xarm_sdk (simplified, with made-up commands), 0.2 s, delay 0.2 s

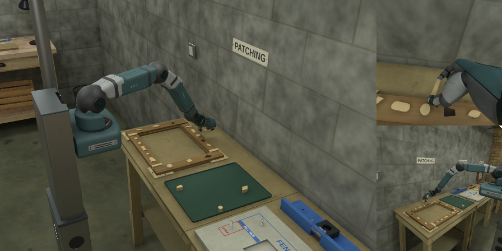R 741 265 66, 17 53 -83, 95 -31 0, 31, tips 15 15 124, 15 78 125, 6 44 69. Base. Camera -255 -1377 1073, 42 78 -46, 88 -47 0
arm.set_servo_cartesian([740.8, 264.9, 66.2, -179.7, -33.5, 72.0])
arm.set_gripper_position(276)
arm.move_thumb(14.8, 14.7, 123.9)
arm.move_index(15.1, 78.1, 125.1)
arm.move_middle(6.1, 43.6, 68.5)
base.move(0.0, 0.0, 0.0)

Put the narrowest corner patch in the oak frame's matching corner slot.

arm.set_servo_cartesian([724.4, 380.9, 66.2, -180.0, -34.9, 80.2])
arm.set_gripper_position(144)
arm.move_thumb(14.9, 19.0, 123.5)
arm.move_index(15.4, 75.2, 124.9)
arm.move_middle(6.1, 43.6, 68.4)
